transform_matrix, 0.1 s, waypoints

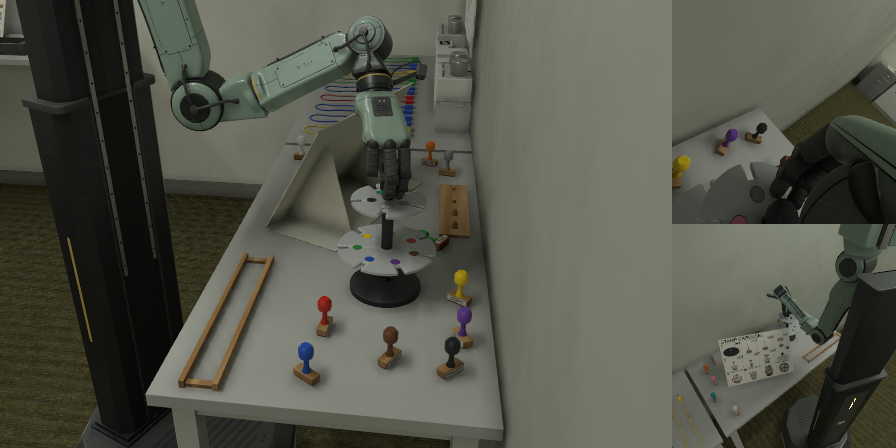R 524 102 225, -2 0 -100, 64 -77 -1, 35, tips 19 30 148, 31 83 150, 8 83 150, -13 48 77. Base. Camera 1007 -879 728, -46 75 -47, 86 52 0
matrix: 0.769 0.639 -0.015 0.524 0.639 -0.769 0.000 0.102 -0.012 -0.010 -1.000 0.225; gripper: 0.035; thumb: 0.019 0.030 0.148; index: 0.031 0.083 0.150; middle: 0.008 0.083 0.150; ring: -0.013 0.048 0.077
base: 0.000 0.000 0.000

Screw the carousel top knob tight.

matrix: 0.504 0.863 -0.008 0.523 0.863 -0.504 0.001 0.101 -0.004 -0.007 -1.000 0.226; gripper: 0.034; middle: 0.008 0.084 0.150; ring: -0.013 0.048 0.079
